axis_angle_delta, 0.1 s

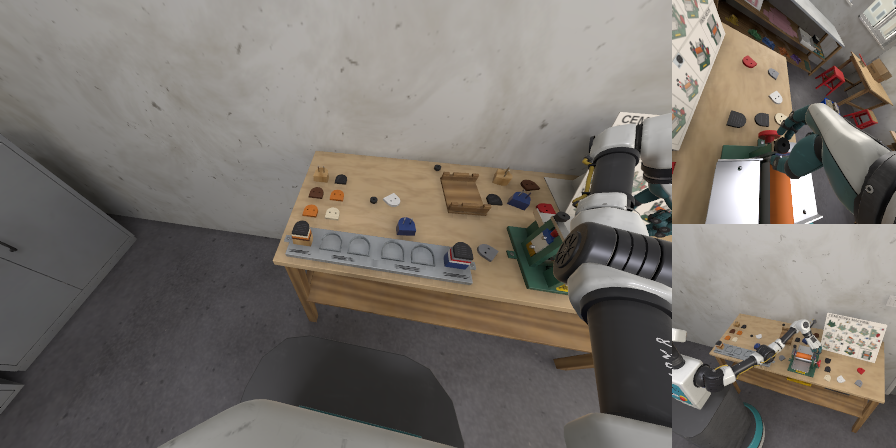R 542 -599 153, 0 0 -100, -43 -90 0, 34, tips 15 22 124, 24 71 126, 6 72 125, -10 42 59, -22 41 54. Base. Camera 108 10 578, 59 13 -80, 19 -98 -2

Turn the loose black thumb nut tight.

position: 0.0 0.1 0.0; gripper: 3.4; thumb: 0.0 -0.1 0.0; index: 0.0 0.1 0.0; middle: 0.0 0.0 0.0; ring: 0.0 -0.1 0.6; little: 0.1 -0.1 0.3
base: 0.0 0.0 0.0
